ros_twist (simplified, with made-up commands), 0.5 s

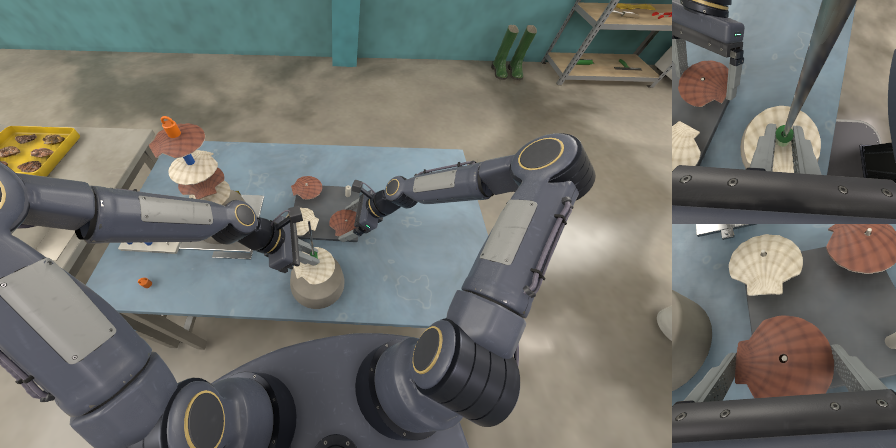R 518 -141 50, 23 57 -79, 93 -38 0, 102. L 366 -20 161, -2 -62 -79, -100 4 0, 17. Base. Camera 44 -14 770, 55 -11 -83, -19 -98 0

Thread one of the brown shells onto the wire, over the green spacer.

right_twist: {linear: {x: -0.014, y: 0.030, z: 0.159}, angular: {x: 0.00, y: 0.00, z: 0.10}}
right_gripper: {position: 0.095}
left_twist: {linear: {x: 0.000, y: 0.002, z: 0.002}, angular: {x: 0.00, y: 0.00, z: 0.00}}
left_gripper: {position: 0.040}
cmd_vel: {linear: {x: 0.000, y: 0.000}, angular: {z: 0.000}}
